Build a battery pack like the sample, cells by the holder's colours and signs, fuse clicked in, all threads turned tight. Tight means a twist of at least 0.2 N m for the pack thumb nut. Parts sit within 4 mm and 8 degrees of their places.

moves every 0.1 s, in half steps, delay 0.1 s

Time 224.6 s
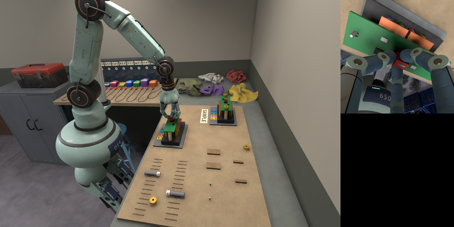C529 R493617451502600502474502404009t500489646i512507645m488506645e431491452

Rm507499497
R500500500
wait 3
Rt500501500i494500498m505499498
Ri498500499m502500499
Rt500499500i501500500m499500500
Rt500497500i503501500m497502500
Rt500495500i504503500m496503500
Rt500492500i506504500m494504500
Ri503503501m496502501
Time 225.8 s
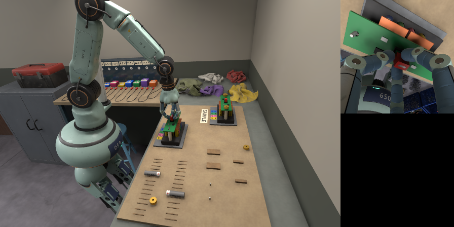C529 R493617451502600502474502404015t500486646i515508645m486508645e431491452

Rt500495501
hold
R500492500
R499484498
R499476494
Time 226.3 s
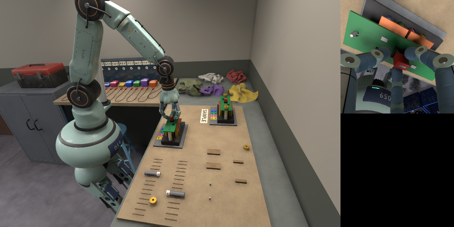C529 R493616451502600502474502404025t500479647i518511646m482510646e430491452

R499474489
R500482491
hold
hold
Rt500505500i496498500m504498500
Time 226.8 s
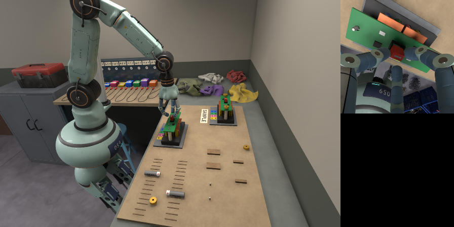C529 R493611450502600502474502404025t500479647i518511646m482510646e427490452

hold
Rt500506500i496498500m504498500
Rt500506500i496497500m504498500
Rt500505500i496497500m504498500
Rt500506500i496497500m504498500
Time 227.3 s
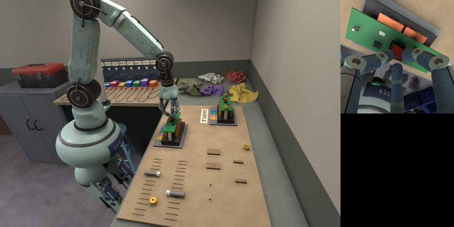C529 R493611450502600502474502404013t500487647i513508647m487508647e427490452

Rt500506500i496498500m505498500
Rt500506500i496498500m505498500
Rt500505500i496498500m505497500
Ri495497500m505497500
Rm505497499
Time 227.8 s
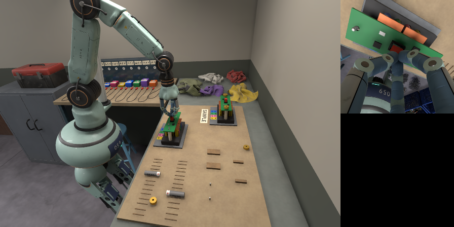C529 R493611450502600502474502404001t500494648i508505647m492505647e427490452

R500506500t500505497i495497497m505496497
R500510500i495497497m505496497
R500512500t500512495i489494493m511493493
R500512500t500512494i488493492m512492492
R502514499t500513494i487492492m513492492
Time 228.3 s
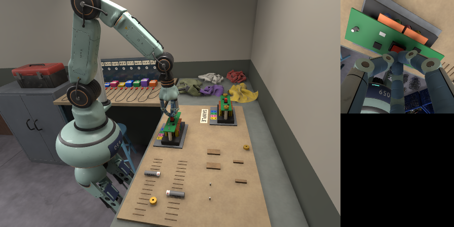C529 R493612450502600502474502404000t500494648i507504647m494504647e428490452

R501518497t500513493i487492491m514491491
R500518496t500514492i486491490m515491490
R500520496t500515492i485490490m516490490
R501520497t500516491i484490489m517489488
Rt500517491i483489488
